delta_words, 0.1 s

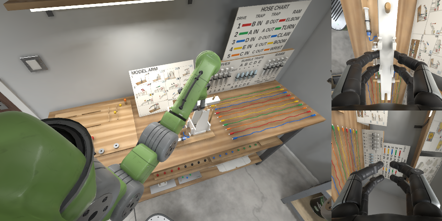R 538 272 386, -26 34 90, -22 -93 29, 13, tips 19 -15 147, 18 15 146, -18 15 146, -18 -15 147. L 129 523 497, -5 98 17, -28 -17 95, 23, tips 19 19 145, 18 -20 145, -18 -20 146, -18 19 145. Base. Head 29 49. Camera 774, 0 75 66, 100 0 0

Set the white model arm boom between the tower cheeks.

R right 0 tipaway 0 open 1t500500500i500500500m500500500r500500500 L down 6 away 1 close 15t500469483i500545472m500544471r500455470 B500500500 E501500
